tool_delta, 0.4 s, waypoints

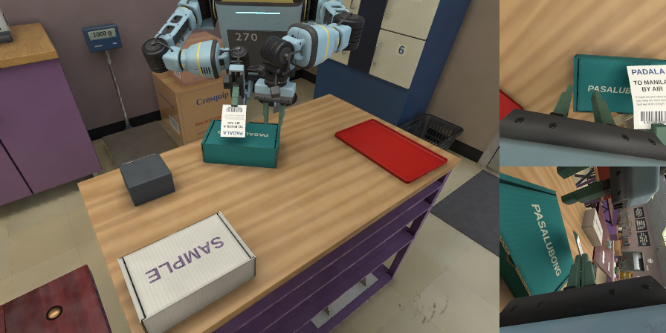R -49 456 885, -6 38 -92, -2 -93 -38, 0. L 72 478 821, 0 100 0, -95 0 30, 35. Base. Camera 624, 0 63 78, 100 0 0

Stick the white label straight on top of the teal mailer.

R527492487495493503500 L500500500 B500500500
